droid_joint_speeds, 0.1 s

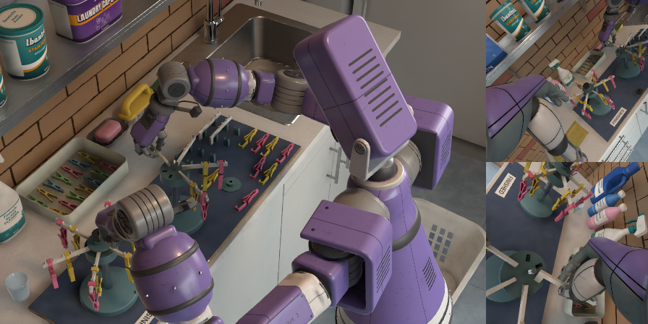R joints 92 16 -67 63 71 -81 -27, 588 -50 223, 10 -35 -93, 41 87 -28, 2, tips 15 38 124, 24 55 125, 6 55 125, -10 43 56. L joints 91 82 -29 101 102 -105 1, 329 399 449, 0 0 -100, -92 39 0, 90, tips 15 6 124, 23 -99 125, 6 -99 125, -10 -40 66. Torso joints 533. Base. Camera -263 1072 1477, 35 -65 -68, -88 -48 1

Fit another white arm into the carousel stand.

[-0.20, 0.18, 0.30, -0.02, 0.33, 0.20, -0.29, 1.00, 0.000, 0.000, 0.000, 0.000, 0.000, 0.000, 0.000, 0.000, 0.000, 0.000, 0.000, 0.000, 0.00, 0.01, 0.00, 0.00, 0.00, 0.00, -0.01, 0.06, 0.000, 0.000, 0.000, 0.000, 0.000, 0.000, 0.000, 0.000, 0.000, 0.000, 0.000, 0.000, 0.000, 0.000, 0.000, 0.00]
